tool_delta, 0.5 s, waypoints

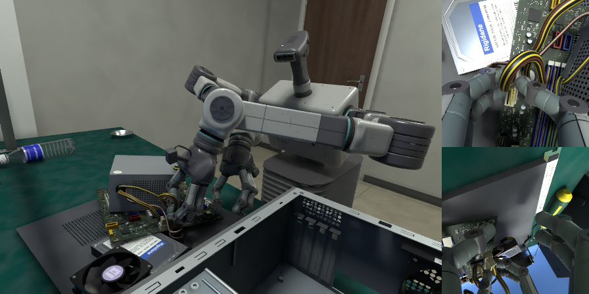R 34 309 500, -14 71 -69, 71 -41 -57, 45, tips 0 -32 145, 12 30 147, -12 30 146. L -82 294 450, -40 90 -19, -61 -11 79, 2, tips 0 8 143, 12 -9 144, -12 -14 147. Camera 355, 2 31 95, 100 -5 0

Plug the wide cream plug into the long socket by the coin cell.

R502498503500501501503t500498501i500500500m500500500 L493506515514500506498t500485492i500512496m500518493
